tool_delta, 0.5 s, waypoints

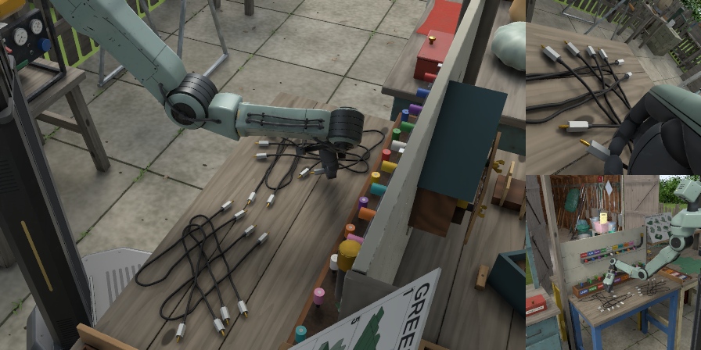R 165 951 1052, 10 100 0, -9 1 100, 0, tips 22 44 129, 25 62 131, 8 54 76, -14 51 68. Base. Camera 980, 0 68 74, 100 0 0

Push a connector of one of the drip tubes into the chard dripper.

R509517497501474517501t505529480i506473477m500500500r500499500
